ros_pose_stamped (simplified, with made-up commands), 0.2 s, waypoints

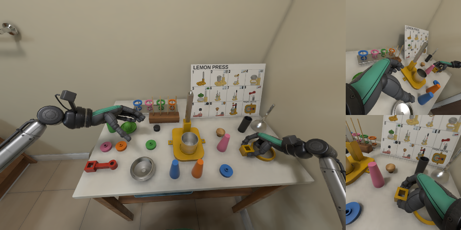R 430 -373 29, 2 50 -87, 100 -6 -1, 30, tips 14 25 124, 24 69 125, 6 70 125, -10 40 60, -21 39 55. L 458 100 188, -29 -77 -57, -94 34 2, 88, tips 16 5 125, 21 -97 126, 4 -98 126, -12 -99 122, -27 -97 106. Base. Camera 151 -7 523, 73 -7 -68, -8 -100 1
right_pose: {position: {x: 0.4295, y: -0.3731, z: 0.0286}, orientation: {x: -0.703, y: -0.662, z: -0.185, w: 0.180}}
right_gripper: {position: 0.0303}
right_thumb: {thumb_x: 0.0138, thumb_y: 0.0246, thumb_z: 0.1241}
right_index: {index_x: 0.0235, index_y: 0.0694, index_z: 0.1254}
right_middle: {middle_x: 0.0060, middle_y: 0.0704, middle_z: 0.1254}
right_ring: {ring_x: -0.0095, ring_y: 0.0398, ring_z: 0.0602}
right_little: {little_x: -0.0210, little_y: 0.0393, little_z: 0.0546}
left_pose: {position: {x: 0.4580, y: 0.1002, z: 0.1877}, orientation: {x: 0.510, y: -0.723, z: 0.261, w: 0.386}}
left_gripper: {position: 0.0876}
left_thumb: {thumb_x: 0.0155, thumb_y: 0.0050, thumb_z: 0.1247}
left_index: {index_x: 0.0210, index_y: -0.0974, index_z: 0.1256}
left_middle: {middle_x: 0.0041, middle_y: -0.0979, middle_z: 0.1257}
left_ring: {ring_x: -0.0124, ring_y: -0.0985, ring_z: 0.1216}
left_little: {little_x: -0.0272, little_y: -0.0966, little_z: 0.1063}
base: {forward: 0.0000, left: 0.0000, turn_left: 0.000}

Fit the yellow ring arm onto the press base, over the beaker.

right_pose: {position: {x: 0.4312, y: -0.3713, z: 0.0282}, orientation: {x: -0.758, y: -0.598, z: -0.200, w: 0.164}}
right_gripper: {position: 0.0154}
right_thumb: {thumb_x: 0.0180, thumb_y: 0.0494, thumb_z: 0.1162}
right_index: {index_x: 0.0227, index_y: 0.0573, index_z: 0.1223}
right_middle: {middle_x: 0.0056, middle_y: 0.0564, middle_z: 0.1203}
right_ring: {ring_x: -0.0095, ring_y: 0.0408, ring_z: 0.0572}
right_little: {little_x: -0.0210, little_y: 0.0403, little_z: 0.0526}
left_gripper: {position: 0.0877}
left_thumb: {thumb_x: 0.0156, thumb_y: 0.0049, thumb_z: 0.1247}
left_middle: {middle_x: 0.0041, middle_y: -0.0980, middle_z: 0.1257}
left_ring: {ring_x: -0.0124, ring_y: -0.0987, ring_z: 0.1216}
left_little: {little_x: -0.0274, little_y: -0.0983, little_z: 0.1060}
base: {forward: 0.0000, left: 0.0001, turn_left: 0.000}
